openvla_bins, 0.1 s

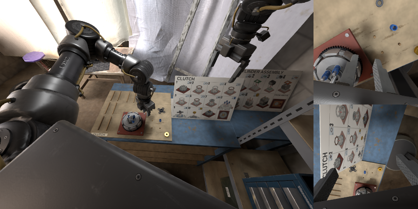R 280 -143 453, 0 62 79, 36 74 -58, 110. L -64 49 649, 0 62 79, 70 56 -44, 29. Base. Head 24 52. Camera 670, 0 -62 -79

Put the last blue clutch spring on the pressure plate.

128 128 128 128 128 128 255 146 132 132 127 125 125 67 128 128 128 128 128
